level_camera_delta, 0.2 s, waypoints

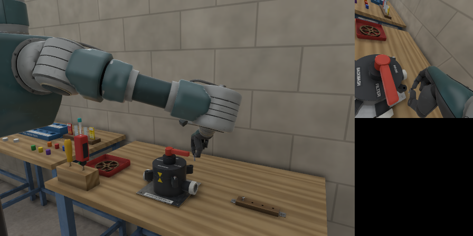R 69 399 938, -10 99 -2, -18 0 98, 0, tips 18 34 107, 19 54 109, 7 44 67, -10 41 59, -22 41 54. Base. Camera 538, 0 24 97, 100 1 0

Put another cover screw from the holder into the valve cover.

R485504511500492500501t500503499i501497498m500500500r500500500l500500500 B500500500
